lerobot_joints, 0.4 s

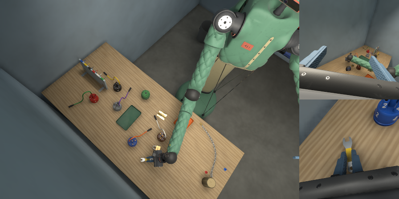R joints 35 -1 7 59 -43 -76 -112, 971 -410 844, 23 -62 -75, -94 -35 0, 13. L joints 41 40 -14 99 114 -64 131, 843 264 1395, 28 -96 -7, -96 -27 -6, 110. Torso joints 881. Camera 1075 -485 2239, -38 -4 -93, -30 95 8
{"right_j1.pos": 35.4, "right_j2.pos": -0.9, "right_j3.pos": 6.8, "right_j4.pos": 58.8, "right_j5.pos": -42.7, "right_j6.pos": -76.0, "right_j7.pos": -111.9, "right_grip.pos": 12, "left_j1.pos": 41.2, "left_j2.pos": 39.6, "left_j3.pos": -14.2, "left_j4.pos": 98.8, "left_j5.pos": 114.1, "left_j6.pos": -64.1, "left_j7.pos": 130.7, "left_grip.pos": 100, "t1.pos": 881.2}

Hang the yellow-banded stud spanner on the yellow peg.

{"right_j1.pos": 35.5, "right_j2.pos": -1.9, "right_j3.pos": 8.6, "right_j4.pos": 71.5, "right_j5.pos": -41.8, "right_j6.pos": -82.9, "right_j7.pos": -114.2, "right_grip.pos": 0, "left_j1.pos": 41.1, "left_j2.pos": 39.6, "left_j3.pos": -14.2, "left_j4.pos": 98.8, "left_j5.pos": 114.1, "left_j6.pos": -64.1, "left_j7.pos": 130.7, "left_grip.pos": 100, "t1.pos": 881.4}
